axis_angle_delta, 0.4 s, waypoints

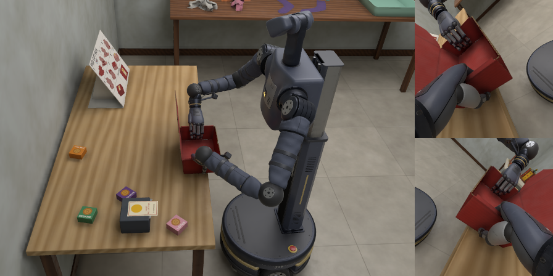R 400 -132 807, 1 15 -99, -2 99 15, 4, tips 16 45 122, 21 63 124, 4 64 123, -12 65 120, -27 88 110. L 407 114 796, 0 -3 -100, 2 100 -3, 6, tips 16 -40 123, 20 -60 124, 4 -62 124, -13 -63 121, -28 -61 110. Base. Camera 607 1453 2069, -12 -77 -62, -99 12 4

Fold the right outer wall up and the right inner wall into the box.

right position: 0.2 -0.4 0.2; rotation: 0.58 0.30 -0.76 1.3; gripper: 0.0; thumb: 0.3 3.2 -1.9; index: -0.1 -1.9 -0.7; middle: 0.0 -0.6 -0.2; ring: 0.0 -0.4 -0.1; little: 0.1 -0.3 0.1
left position: 0.0 0.3 -0.8; rotation: 0.99 0.12 0.10 0.8; gripper: 0.0; thumb: 0.0 -0.6 -0.2; index: 0.0 0.4 -0.1; middle: 0.0 0.0 0.0; ring: 0.1 0.1 0.0; little: 0.0 0.1 0.0
base: 0.0 0.0 0.0
